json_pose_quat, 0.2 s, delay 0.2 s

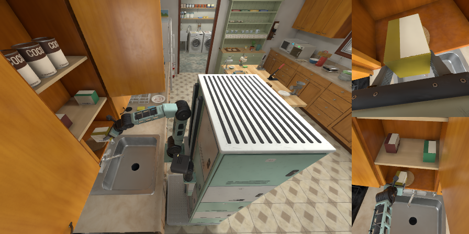R 679 -64 116, 78 -5 -63, -6 -100 0, 69. Camera 219 496 809, -1 -73 -69, -100 1 0
{"arm": {"position": [0.679, -0.064, 0.116], "rotation": [0.013, 0.901, -0.026, 0.432], "gripper": 0.069}}

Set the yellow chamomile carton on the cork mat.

{"arm": {"position": [0.726, -0.069, 0.086], "rotation": [0.018, 0.863, -0.024, 0.505], "gripper": 0.064}}
